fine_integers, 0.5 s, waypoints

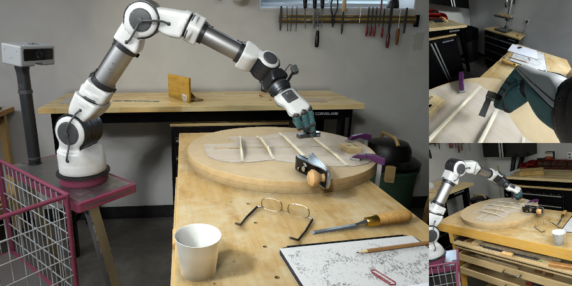R 626 -747 127, 33 -23 -91, -56 -83 1, 5, tips 15 33 124, 16 61 125, 7 45 63, -10 43 56. Camera -362 -1226 394, 73 62 -27, 65 -76 0
62573,-74740,12726,28279,-8610,5944,522,1526,3284,12413,1573,6079,12520,694,4533,6292,-1018,4333,5584

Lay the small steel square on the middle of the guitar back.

67703,-63330,11752,27059,-11278,5567,0,1724,4385,12112,1742,4979,12153,690,4481,6324,-1014,4252,5638
